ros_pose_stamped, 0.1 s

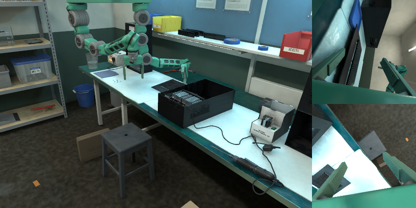R 470 78 967, 0 0 -100, 0 -100 0, 104. L 217 532 838, 88 -42 -20, 11 -24 96, 104. Base. Camera 1849 -154 1454, -87 24 -44, 26 96 1
right_pose: {position: {x: 0.4700, y: 0.0777, z: 0.9667}, orientation: {x: 1.000, y: 0.000, z: 0.000, w: 0.000}}
right_gripper: {position: 0.1040}
left_pose: {position: {x: 0.2170, y: 0.5321, z: 0.8375}, orientation: {x: 0.690, y: 0.356, z: 0.383, w: 0.501}}
left_gripper: {position: 0.1037}
base: {forward: 0.0000, left: 0.0000, turn_left: 0.000}

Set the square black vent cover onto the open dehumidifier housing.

right_pose: {position: {x: 0.4702, y: 0.0776, z: 0.9666}, orientation: {x: 1.000, y: 0.000, z: 0.000, w: 0.000}}
left_pose: {position: {x: 0.2270, y: 0.5187, z: 0.8374}, orientation: {x: 0.689, y: 0.355, z: 0.385, w: 0.501}}
base: {forward: 0.0000, left: -0.0001, turn_left: 0.000}
